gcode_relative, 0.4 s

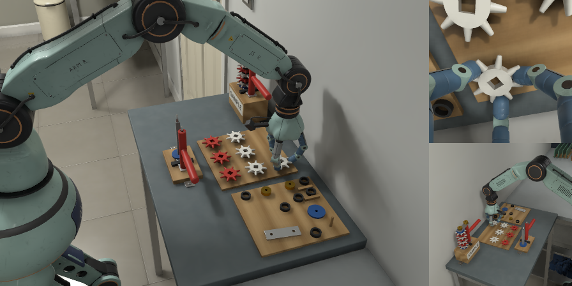R 600 -37 26, 0 0 -100, 69 73 0, 36, tips 0 -30 147, 17 12 146, -22 13 145. Base. Camera 172 -846 771, 23 76 -61, 96 -29 0

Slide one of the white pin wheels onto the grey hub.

G91 G1 X-16.7 Y7.3 Z38.4 A0.1 B-0.4 C-2.0 S20.5
